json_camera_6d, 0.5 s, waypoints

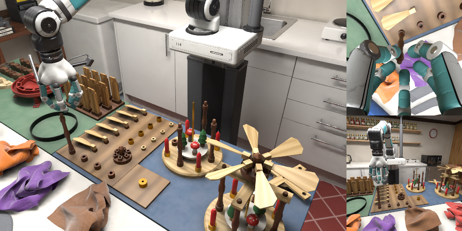R -333 -36 871, 2 82 58, -40 53 -74, 28, tips 0 -22 147, 21 -7 147, 13 18 147, -13 18 147, -21 -7 146. Base. Camera 1509, -2 -82 -57
{"arm": {"position": [-0.333, -0.036, 0.871], "rotation": [0.914, 0.215, -0.343, -0.404, 0.534, -0.742], "gripper": 0.028, "thumb": [0.000, -0.022, 0.147], "index": [0.021, -0.007, 0.147], "middle": [0.013, 0.018, 0.147], "ring": [-0.013, 0.018, 0.147], "little": [-0.021, -0.007, 0.146]}, "base": [0.000, 0.000, 0.000]}

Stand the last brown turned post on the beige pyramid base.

{"arm": {"position": [-0.357, -0.025, 0.875], "rotation": [0.915, 0.218, -0.341, -0.404, 0.530, -0.745], "gripper": 0.028, "thumb": [0.000, -0.022, 0.147], "index": [0.021, -0.007, 0.147], "middle": [0.013, 0.018, 0.147], "ring": [-0.013, 0.018, 0.147], "little": [-0.021, -0.007, 0.146]}, "base": [0.000, 0.000, 0.000]}
